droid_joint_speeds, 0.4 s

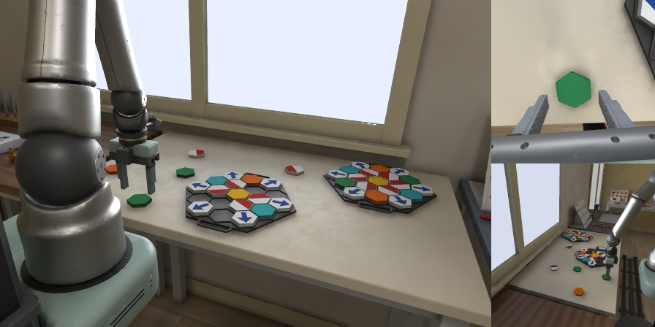R joints -26 19 -5 139 4 22 15, 344 121 888, 0 0 -100, 5 -100 0, 68. Torso joints 535. Base. Camera -302 -412 1295, 86 33 -39, 37 -93 3

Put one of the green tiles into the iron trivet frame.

[0.04, 0.18, 0.04, 0.01, 0.04, -0.20, -0.04, 0.38, 0.000, 0.000, 0.000, 0.000]
